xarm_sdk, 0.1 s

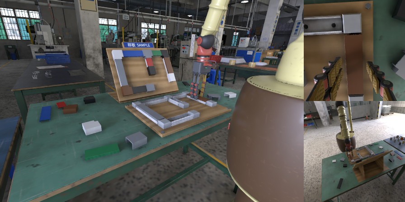R 426 -184 47, 0 0 -100, -27 -96 0, 52. Base. Camera 98 597 307, 61 -71 -36, -75 -66 2
arm.set_servo_cartesian([426.4, -184.3, 46.7, -179.8, -0.1, -15.8])
arm.set_gripper_position(336)
base.move(0.0, 0.0, 0.0)

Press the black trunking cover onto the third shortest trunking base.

arm.set_servo_cartesian([426.4, -184.3, 46.9, -179.8, 0.0, -15.7])
base.move(-0.1, 0.0, 0.0)
